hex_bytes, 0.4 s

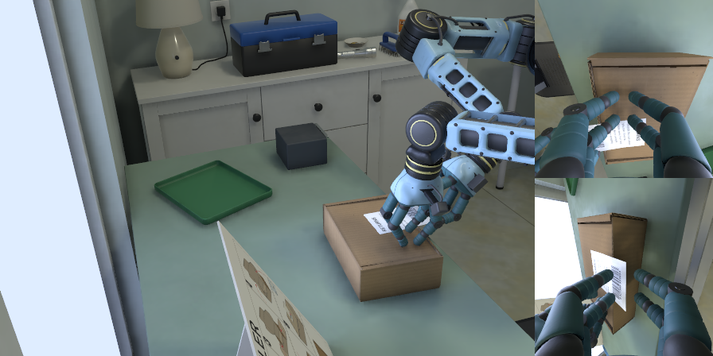R 275 588 949, -74 64 -20, 62 77 17, 26, tips 19 -21 131, 19 21 131, -19 22 131, -19 -20 131. L 221 575 858, -11 99 10, -98 -9 -19, 11, tips 19 13 131, 19 -14 131, -19 -13 131, -19 13 131. Base. Camera 661, -3 46 89, 100 6 0

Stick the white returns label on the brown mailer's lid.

800800800800800800C2D8008008008008008008007B4802800800800800800800800800800CD4800800800800800800800800800800800800800800800
